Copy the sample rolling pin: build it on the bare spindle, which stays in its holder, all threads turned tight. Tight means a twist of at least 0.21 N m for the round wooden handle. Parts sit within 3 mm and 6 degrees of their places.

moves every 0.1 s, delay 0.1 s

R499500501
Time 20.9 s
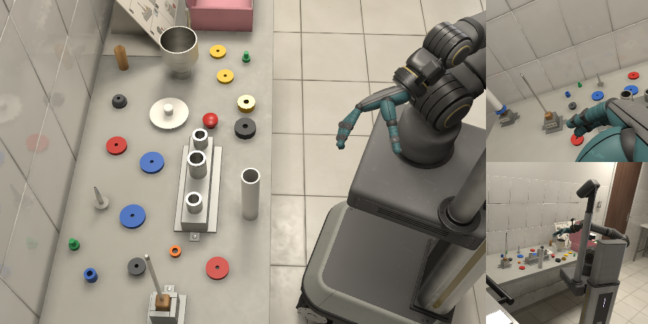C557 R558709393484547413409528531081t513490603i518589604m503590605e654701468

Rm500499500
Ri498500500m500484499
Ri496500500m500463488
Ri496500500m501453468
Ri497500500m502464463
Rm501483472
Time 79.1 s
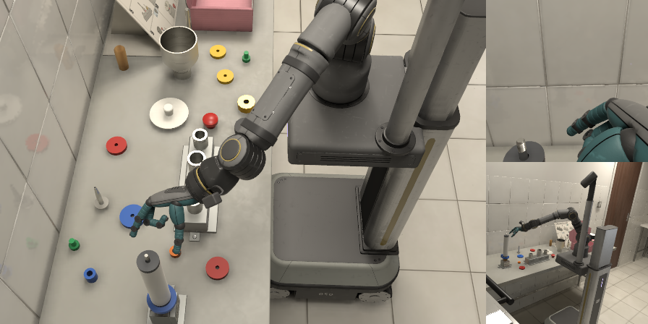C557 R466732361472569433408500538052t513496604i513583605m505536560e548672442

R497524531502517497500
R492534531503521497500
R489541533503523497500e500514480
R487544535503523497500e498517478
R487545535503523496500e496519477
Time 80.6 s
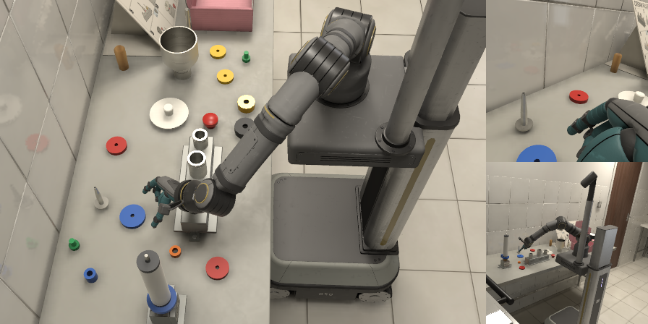C557 R452782402443581484474501596052t513495604i513583605m505536562e535697423

R492527520502513498500e478523500
R495516513501508499500
hold
hold
hold
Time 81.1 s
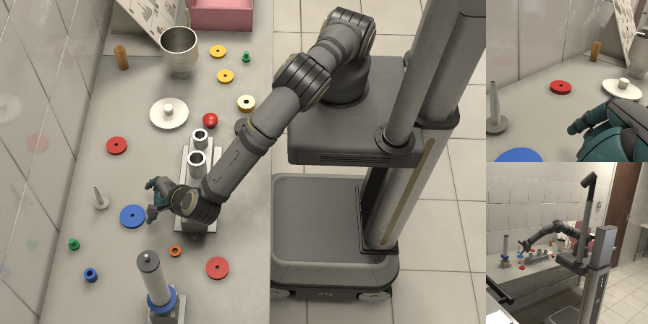C557 R450789407443582492486500599052t513495604i513583605m505536562e530703423

hold
R494506500
R488513499
R483519499
R480521498
R482520498
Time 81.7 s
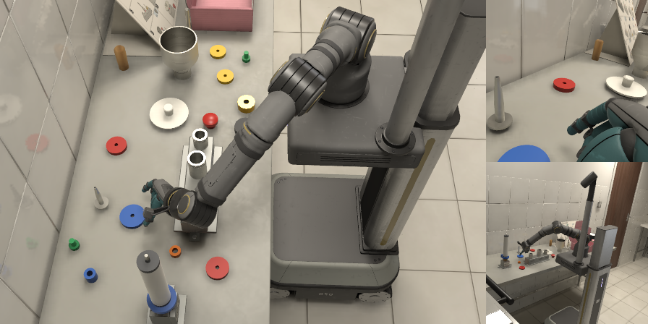C557 R446793407443582492486500599052t513495604i513583605m505536562e526709423

R483518498e481524505
R485516499e484522505
R487513499
R491509500
hold
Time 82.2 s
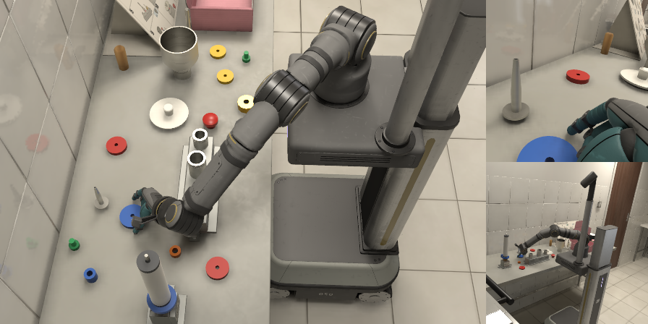C557 R440800406443582492486500599052t513495604i513583605m505536562e521718425

hold
R499501501
hold
Rt499501500
Rt499506500i500495500
hold
Rt499506500
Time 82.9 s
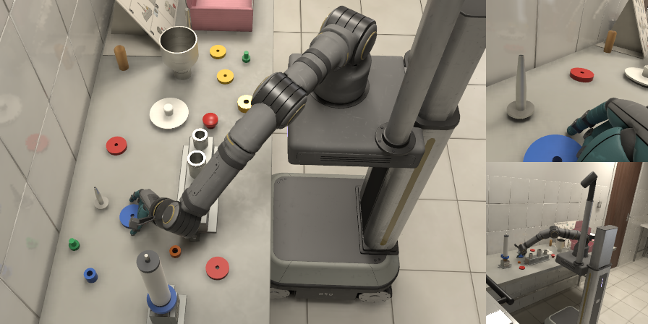C557 R439801406443582492485500599046t514500604i513580605m505536562e520718425

Rt499506500i500495500
Rt499507500i500495500
Rt499507500i500494500
Rt499507500i500494500
Ri499494500
Rt498505500i499494500
Rt498502500i499496500
Rt499506500i500492500m500500499
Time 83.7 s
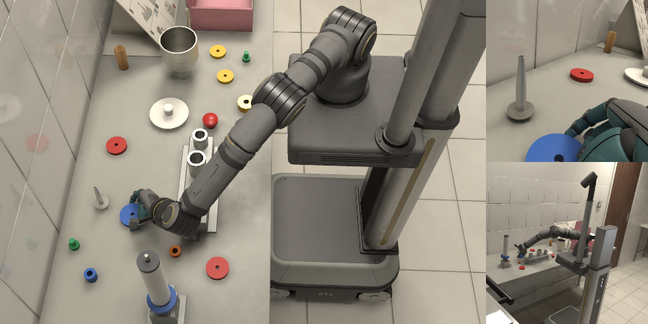C557 R439801406443582492485500599038t514505604i513574605m505536562e520718425

Rt499511500i500488500m500500497
R501496500t499512500i500487500
R501486500t499513500m500500497
R501475499m500500497
R501466498500498499500i501488500
R503458494500494499500
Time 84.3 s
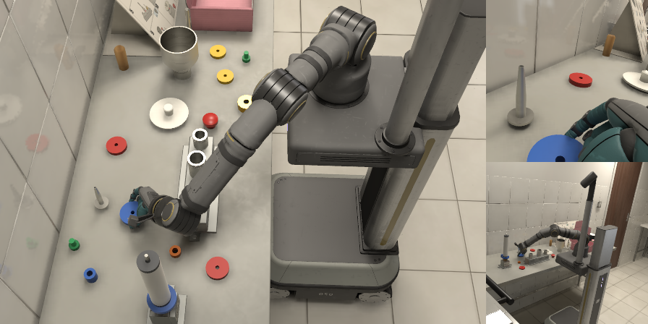C557 R439795405443582492485500599036t513506605i512573605m505536557e521713425

R504450490500489500500t501512499m500500497
R506442486500485500500e520451508
R507436484500482500500e522449511
R508434482500482500500e522452515
R509434480500482500500m500501499e521456518
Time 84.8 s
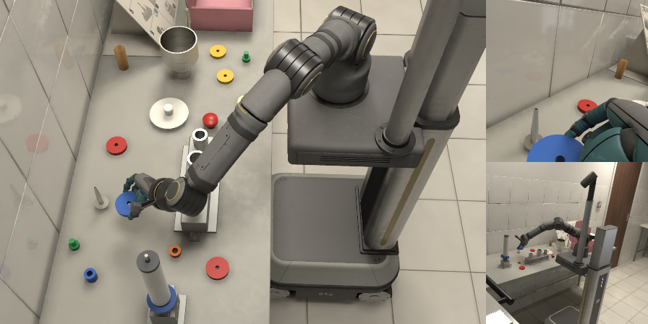C557 R442770399447582479464500593036t513507604i513573605m505537554e528694429

R510435477500482500500
R512437474500481500500
R513439470500481500500
R514440466500480500500
R515442463500480500500
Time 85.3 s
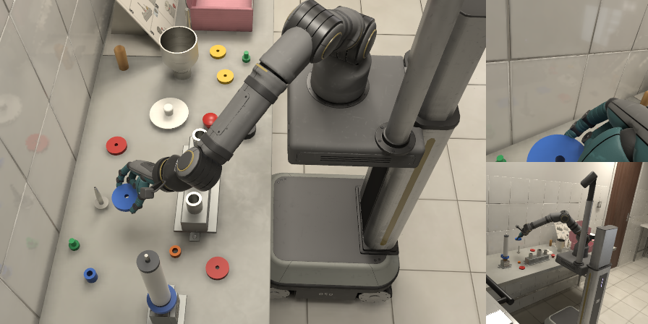C557 R447747388453582467443500582036t513507604i513573605m505537553e535681436

R516444462499480500500
R516445460499481500500
R516446460499481500500
R516450460500480500500
R516457460500479500500e503499500
